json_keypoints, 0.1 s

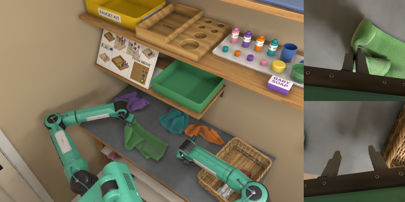R 533 -45 107, 24 8 -97, 35 -94 1, 60. L 549 414 90, 24 5 -97, 24 -97 1, 6. Base. Camera -155 -385 1362, 54 45 -71, 61 -79 -4
{"right": {"points": [504.3, -54.8, 223.1, 518.6, -7.4, 106.7, 546.5, -82.2, 107.1]}, "left": {"points": [520.6, 408.8, 206.3, 552.1, 401.7, 89.9, 545.9, 427.2, 89.7]}, "base": [0.0, 0.0, 0.000]}

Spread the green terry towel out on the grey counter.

{"right": {"points": [504.5, -55.0, 223.0, 518.7, -7.6, 106.6, 546.7, -82.4, 106.9]}, "left": {"points": [524.1, 418.0, 195.2, 553.5, 411.5, 78.3, 546.9, 436.4, 78.1]}, "base": [0.0, 0.2, 0.000]}
